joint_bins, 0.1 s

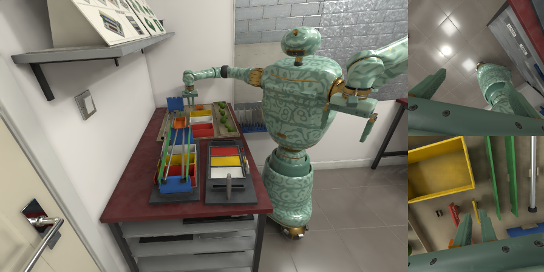R joints 113 100 -99 92 -127 111 -98, 355 -623 81, 1 1 -100, 81 -59 0, 17. L joints 13 139 8 123 160 -84 52, 383 331 250, 1 0 -100, 0 -100 0, 110. Torso joints 236. Base. Camera 1091 498 592, -52 -70 -50, -78 62 -6

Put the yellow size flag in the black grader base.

127 128 125 128 131 123 131 39 128 128 128 128 128 128 128 255 128 128 128 128
